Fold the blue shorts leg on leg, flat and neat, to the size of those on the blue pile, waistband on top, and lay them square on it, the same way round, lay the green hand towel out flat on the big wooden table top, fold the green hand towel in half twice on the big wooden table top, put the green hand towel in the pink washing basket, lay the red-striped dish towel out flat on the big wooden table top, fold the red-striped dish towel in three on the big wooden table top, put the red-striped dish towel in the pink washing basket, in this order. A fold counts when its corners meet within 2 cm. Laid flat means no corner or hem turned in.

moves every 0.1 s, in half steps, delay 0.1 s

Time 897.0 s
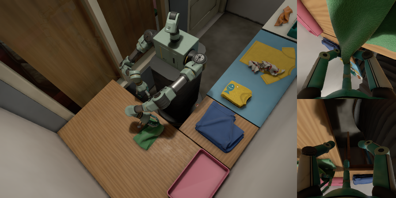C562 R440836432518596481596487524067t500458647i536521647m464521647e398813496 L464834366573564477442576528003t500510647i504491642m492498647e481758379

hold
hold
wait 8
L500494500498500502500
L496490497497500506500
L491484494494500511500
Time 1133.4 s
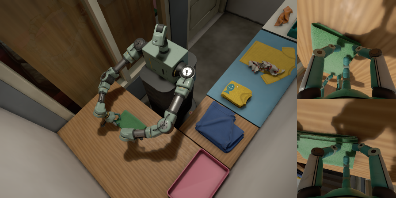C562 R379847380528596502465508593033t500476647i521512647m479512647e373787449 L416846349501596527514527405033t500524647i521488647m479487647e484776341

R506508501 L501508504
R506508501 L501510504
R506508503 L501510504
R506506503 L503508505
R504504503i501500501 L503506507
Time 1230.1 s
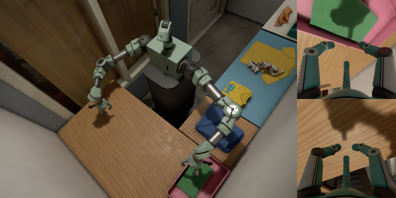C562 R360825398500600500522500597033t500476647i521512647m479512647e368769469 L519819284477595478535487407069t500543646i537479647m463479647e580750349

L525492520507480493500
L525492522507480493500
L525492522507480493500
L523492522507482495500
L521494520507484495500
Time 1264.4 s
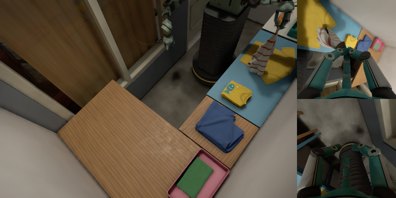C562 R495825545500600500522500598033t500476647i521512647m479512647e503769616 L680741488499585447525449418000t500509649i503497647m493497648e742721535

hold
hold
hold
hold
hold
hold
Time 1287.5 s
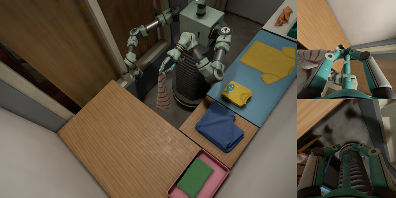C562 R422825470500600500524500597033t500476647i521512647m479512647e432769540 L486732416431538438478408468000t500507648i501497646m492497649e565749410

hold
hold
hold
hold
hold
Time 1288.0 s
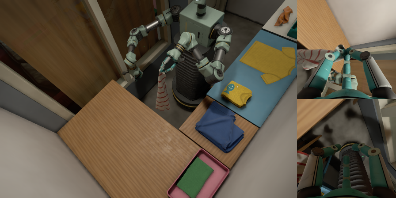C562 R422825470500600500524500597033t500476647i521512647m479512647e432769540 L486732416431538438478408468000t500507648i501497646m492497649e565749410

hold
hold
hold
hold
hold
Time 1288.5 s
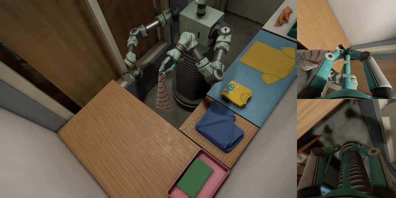C562 R422825470500600500524500597033t500476647i521512647m479512647e432769540 L486732416431538438478408468000t500507648i501497646m492497649e565749410

hold
hold
hold
hold
hold
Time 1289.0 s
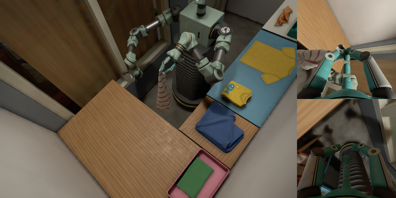C562 R422825470500600500524500597033t500476647i521512647m479512647e432769540 L486732416431538438478408468000t500507648i501497646m492497649e565749410

hold
hold
hold
hold
hold
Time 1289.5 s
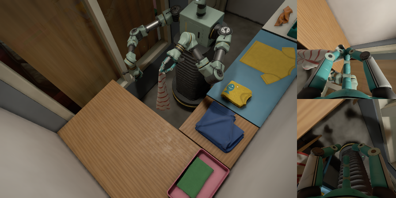C562 R422825470500600500524500597033t500476647i521512647m479512647e432769540 L486732416431538438478408468000t500507648i501497646m492497649e565749410

hold
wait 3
R508504499498498500500t500497500i503501500m497502500 L504498503
R513514496494498499500t500488500i510505500m490506500 L502500502
R524528492490496498500t500485500i513507500m487508500 L502504502500498500500
R530540489488494498500 L500508502
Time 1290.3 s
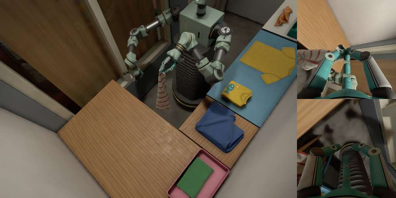C562 R424826469501600498523502597045t500469647i526515647m474515647e432771541 L486733416431538438478408468000t500507648i501497646m492497649e565749410

R539550484484492497500i506504500 L500512500
R544556481482492497500 L500514500500498500500
R548556480480492497500 L500514500
R550552478480492497500 L500512500500496498500
R550548480478490496500 L500514500
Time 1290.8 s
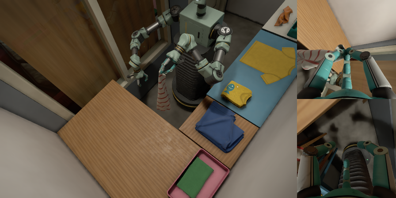C562 R432838465503599486518513598063t500460647i534520647m466520647e434783544 L485736416432538437478408468000t500507648i501497646m492497649e565751410

R552546480478490496500 L500514500498496498500
R552544480476492498500 L500514502
R554542479474492498500 L498514502
R556540479470494499500 L498514500500498500500
R558540479470494499500 L498514500500496498500
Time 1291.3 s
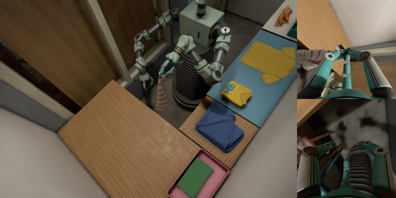C562 R443848459507595470511530595063t500460647i534520647m466520647e437795548 L484740415434538435478408468000t500507648i501497646m492497649e564754411

R558536481468494499500 L500514500
R558530481468492499500 L500514500
R553520487468494499500 L500514500500498500500
R548512490470496499500 L500514500
R544502493469498501500 L500514500500496498500
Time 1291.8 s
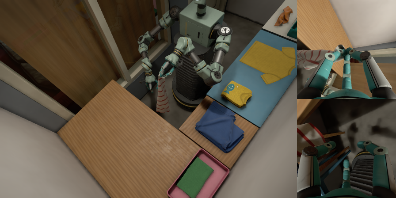C562 R455855454510585449508551586063t500460647i534520647m466520647e443807556 L483743414436539434478408467000t500507648i501497646m492497649e563756411

R541498495469498503500 L498514500
R539494496467498505500 L498514500500496498500
R537494498469498505500 L500512502e491520505
R527494498477500502500 L502508502
L502502502
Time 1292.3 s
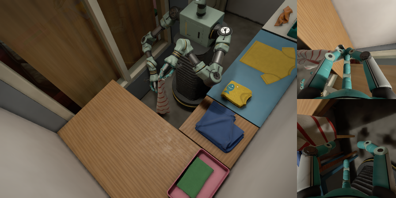C562 R464855453509571431505569572063t500460647i534520647m466520647e448815564 L483747414438540432478409466000t500507648i501497646m492497649e563758411

hold
hold
hold
R502498502
hold
R508496503493500503500 L503500505
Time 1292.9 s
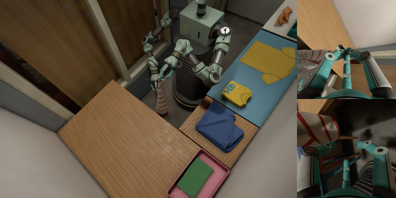C562 R464855452509569428505571570063t500460647i534520647m466520647e449816564 L483748414438540433478409466000t500507648i501497646m492497649e562758411

R517492507483498503500 L501504504500498500500
R522490512475500506500 L502510502500496500500
R523486518470500507500 L500512502
R521482520470502509500 L500514502498496500500
R519476521470504511500 L500514502
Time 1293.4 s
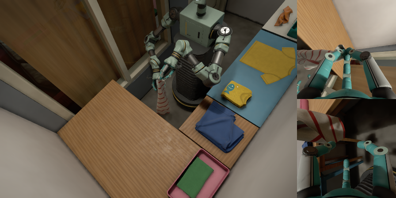C562 R468852454506557418502582557063t500460647i534520647m466520647e454821572 L482750414439540431478409466000t500507648i501497646m492497649e562760412

R518472523470504511500 L498514500
R518468525470504511500 L498514498500498498500
R516466525472504511500 L500514500
R514466523474504510500e534520540 L500512500500496498500
R511470520478504509500e523512530 L500508500
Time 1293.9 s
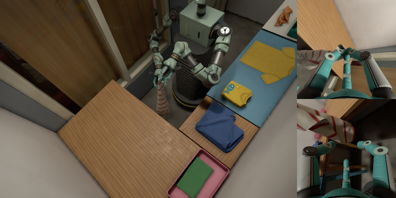C562 R471846459499538408496592538063t500460647i534520647m466520647e462827583 L482754413441540430478409466000t500507648i501497646m492497649e561762412

R508476515485502508500e516508523 L500506500
R504484511489502504500e512506514
hold
hold
hold
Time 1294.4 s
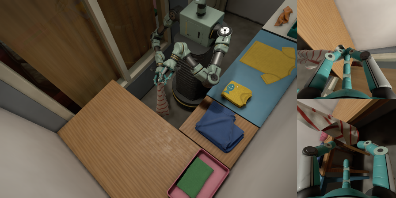C562 R472843461497531405494595531063t500460647i534520647m466520647e465828587 L481755413442541430478409466000t500507648i501497646m492497649e561763412

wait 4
R499498492t500503500i498499500m503498500
R497498483498500498500t500505500i496497500m505497500
R493498470495500495500t500505500
R489498460493500493500t500507498i491495497m509495497
R486498451491498492500t500501500i498499500m501499500
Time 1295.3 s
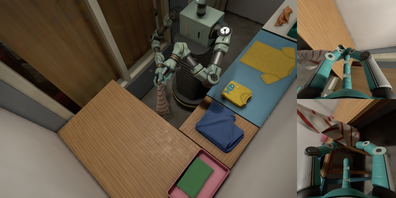C562 R471843457498529404496596529052t500466646i530517646m471517646e464829583 L481755413442541430478409466000t500507648i501497646m492497649e561763412

R482496448489498490500
R482498450488500490500
R481498456488500488500
R482496462488498486500
R481494468489496484500
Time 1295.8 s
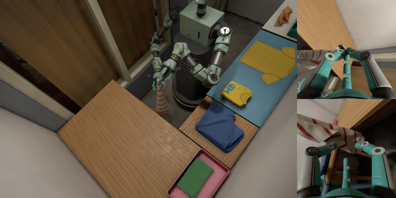C562 R467843446501521402504598521052t500466647i529517647m471517647e462828574 L481755413442541430478409466000t500507648i501497646m492497649e561763412

R483492471487494482500
R484492473487494482500
R484492477487494482500
R485490479487494482500
R487490482487494482500
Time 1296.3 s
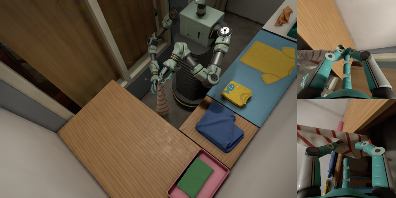C562 R463841440508510401517598512052t500466647i529517647m471517647e458825568 L481755413442541430478409466000t500507648i501497646m492497649e561763412

R489490484487494482500
R492492487489492482500
R494492487491488482500
R494494489493486483500
R493494491492486485500
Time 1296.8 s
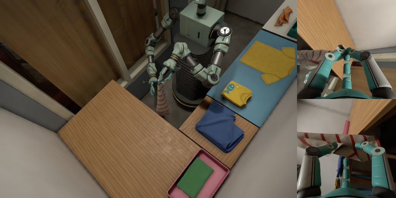C562 R461839436515501401530595505052t500466647i529517647m471517647e452819562 L481755413442541430478409466000t500507648i501497646m492497649e561763412

R493494491492486485500
R495494491492486485500
R497492491493486483500
R499494494493486483500
R499494496492486485500
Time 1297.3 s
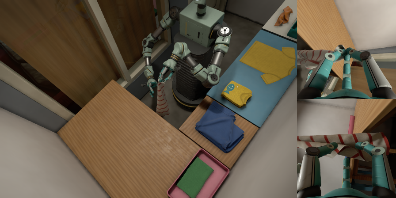C562 R460839434524493403541591504052t500466647i529517647m471517647e449815557 L481755413442541430478409466000t500507648i501497646m492497649e561763412

R501496496492488487500
R500496498494490489500
hold
R502494500499496496500
hold
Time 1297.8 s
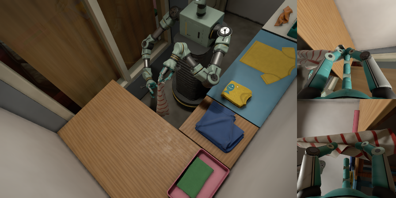C562 R459838434531487406548587503052t500466647i529517647m471517647e448813551 L481755413442541430478409466000t500507648i501497646m492497649e561762412

hold
R502498502
hold
R502498500t500504500i496498500m504498500
R505498497t500504499i495497499m505497499
R506496491t500513496i484491494m517491494
R507494481t500503499i496498499m504498499
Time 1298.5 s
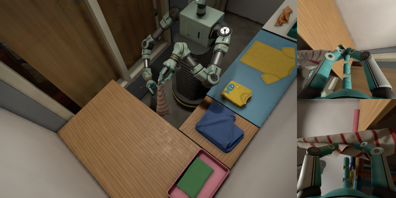C562 R460838433531486406549587504039t500471645i523513645m477513646e449813550 L481755413442541430478409466000t500507648i501497646m492497649e561763412

R510494475498500502500t500510497i488493495m512493495
R513492472t500496502i507504503m493504503
R513492472t500496502
R513490472
R513490472
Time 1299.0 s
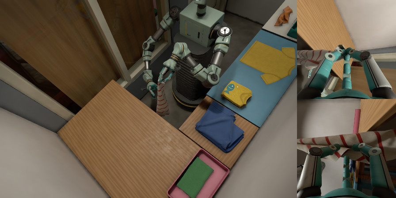C562 R462837427531486406548588503040t500472646i524514646m476514646e451813545 L481755413442541430478409466000t500507648i501497646m492497649e561763412

R513488474
R515486474
R512488480
R511488484
hold
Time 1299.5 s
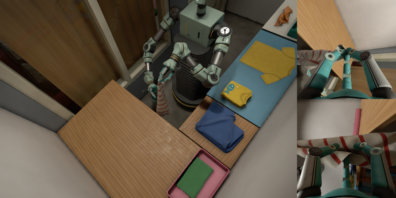C562 R464835421531486406548588503042t500471646i525515646m475514647e453813540 L481755413442541430478409466000t500507648i501497646m492497649e561762412

hold
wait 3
Rt500504500i497498500m504498500
R502496502502502500500t500505500i496498500
R504494503i496498500m504497500
Rt500505500i496498500m504497500
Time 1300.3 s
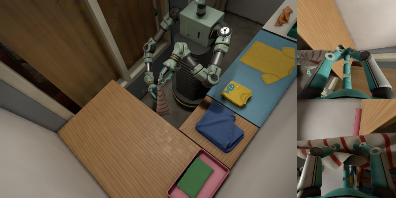C562 R465835421531486406548588503037t500474646i523514646m477513647e453813540 L481755413442541430478409466000t500507648i501497646m492497649e561762412

R504494503t500505500i496498500m504497500
R504494501i496498500m505498500
R506494501t500505500i496498500m505498500
Rt500505500i496497500m505498500
R506496501i496497500m505497500
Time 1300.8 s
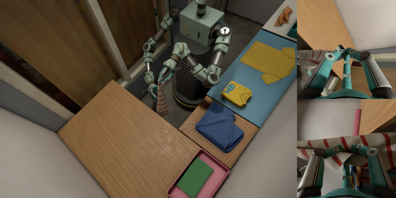C562 R465834421531487406548588503024t500481646i518511646m483510647e452813541 L481755413442541430478409466000t500507648i501497646m492497649e561762412

R504496503t500505500i496497500m505497500
R506496503t500505500i496498500m505497500
R506494503t500505500i496498500m505497500
Rt500505500i496498500m505497500
Rt500505500i496497500m505497500
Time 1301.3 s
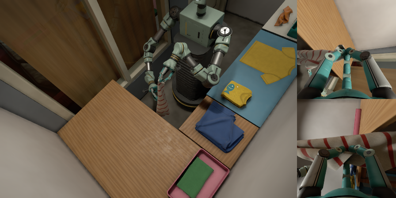C562 R466834421531487406548588503009t500488646i512507647m490506647e452813541 L481755413442541430478409466000t500507648i501497646m492497649e561762412

Rt500505500i495497500m505497500
Rt500506500i495497500m506496499
Rt500507499i494497499
Rt500508499i494497499m503498498
Rt500503498i493497499
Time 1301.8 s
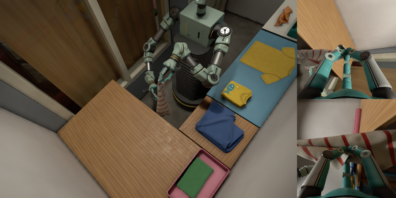C562 R466834421531487406548588503002t500492649i508504648m492506649e452813541 L481755413442541430478409466000t500507648i501497646m492497649e561762412

Rt500509495i491495495m511492493
Rt500519489i479488485m525484483
Rt500528481i469483472m536478470
Rt500531478i466482467m539477464
Ri466482468m539476465
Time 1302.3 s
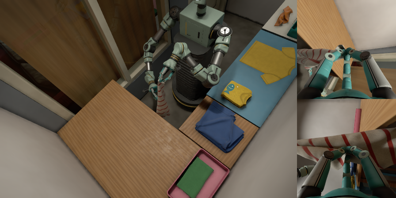C562 R466834421531487406548588503000t500494648i507502648m492506649e452813541 L481755413442541430478409466000t500507648i501497646m492497649e561762412

hold
hold
hold
hold
hold
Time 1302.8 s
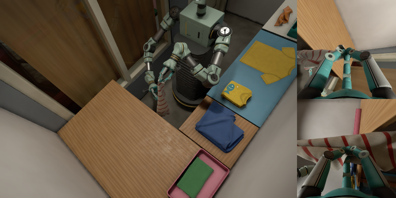C562 R466834421531487406548588503000t500494648i507502647m492506649e452813541 L481755413442541430478409466000t500507648i501497646m492497649e561762412

hold
hold
hold
hold
hold
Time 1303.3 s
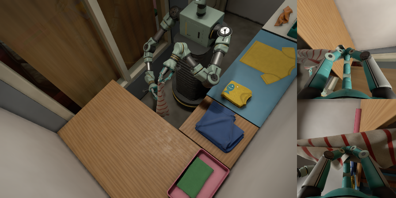C562 R466834421531487406548588503000t500494648i507501647m492506649e452813541 L481755413442541430478409466000t500507648i501497646m492497649e561762412

hold
hold
hold
hold
hold
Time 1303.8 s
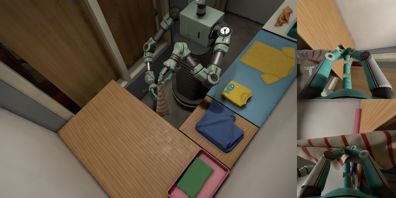C562 R466834421531487406548588503000t500494648i507501647m493506649e452813541 L481755413442541430478409466000t500507648i501497646m492497649e561762412

hold
hold
hold
hold
hold
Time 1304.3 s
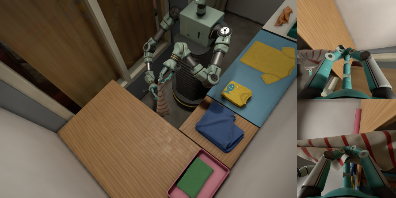C562 R466834421531487406548588503000t500494648i507501647m493506649e452813541 L481755413442541430478409466000t500507648i501497646m492497649e561762412

R499498504 L506500501
R499496506502502502500 L509502497
R496496510505506505500 L513506492
R496496513509508508500 L518508487500502502500
R493498517511510510500 L523512484
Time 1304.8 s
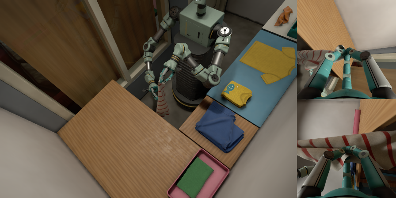C562 R465834422528490405546589504000t500494648i507501647m493506649e451813544 L483756411441540430478409466000t500507648i501497646m492497649e563764411

R491496517511512510500 L526514480502502502500
R493496517510512512500 L528516478
R493494517512512510500 L528516476502502500500
R493494517512512510500 L528516478500504500500
R493494515512512510500 L526516476502504502500
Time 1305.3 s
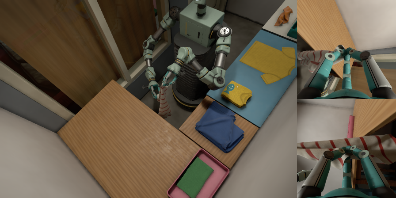C562 R463834425520500402540591508000t500494648i507501647m493506649e450815551 L488760406440541431478409465000t500507648i501497646m492497649e572769409

R495494515512512510500 L528516476e543532495
R495490515512512510500 L528518476
R495486515512512510500 L528518476500502500500
R496482513512512510500 L528516476500502500500
R496480513514512511500 L528516476500504502500
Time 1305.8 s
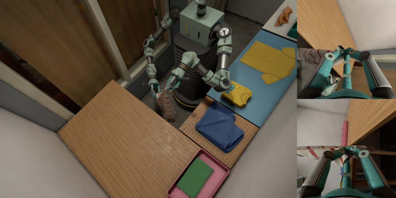C562 R461833428511511401534593514000t500494648i507501647m493506649e451818556 L494765400438541433478409465000t500507648i501497646m492497649e582774408

R498480512515512509500e513514506 L528516476
R498480510515512509500e516514503 L528516476
R503480509513512508500e517514497 L528516478502502500500
R501476508513514508500 L528516476502502500500
R501476508513514508500 L528518476
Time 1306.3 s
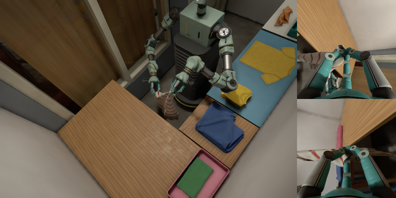C562 R460829430501522402529593521000t500494648i507501647m493506649e454820558 L500769395437541434478409465000t500507648i501497646m492497649e594777408

R501474508515512507500 L526518476500502502500
R501472506515512507500 L526518478500504502500
R503472507513512506500 L524514480
R503474505511510506500 L523512482
R501478504509508506500 L519508485502502500500
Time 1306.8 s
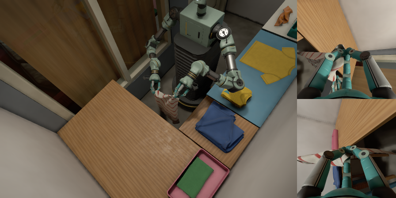C562 R460824431490532406527592528000t500494648i507501647m493507649e455821555 L505773389435540435479409465000t500507648i501497646m492497649e604779409

R501482504507506505500 L514506490
hold
hold
hold
hold
